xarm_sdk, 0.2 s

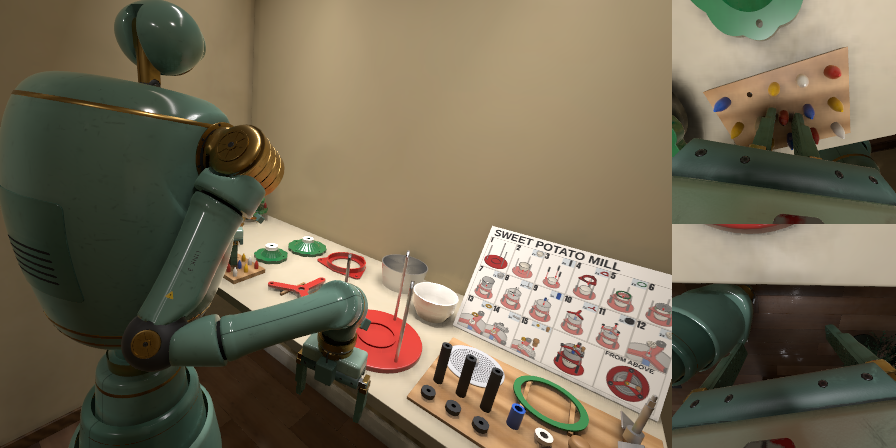R 60 -450 -1, 0 0 -100, 0 -100 0, 110. L 360 49 32, 0 0 -100, -69 -73 0, 24. Base. Camera -387 -610 508, 87 37 -32, 42 -90 11
right.set_servo_cartesian([60.4, -449.7, -0.5, -180.0, 0.0, 0.0])
right.set_gripper_position(850)
left.set_servo_cartesian([359.7, 48.5, 31.9, 179.9, 0.0, -43.5])
left.set_gripper_position(183)
base.move(0.0, 0.0, 0.0)

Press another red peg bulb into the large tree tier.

right.set_servo_cartesian([60.3, -449.7, -0.5, -180.0, 0.0, 0.0])
left.set_servo_cartesian([359.7, 48.5, 31.0, 179.9, -0.1, -43.5])
base.move(0.0, -0.1, 0.0)
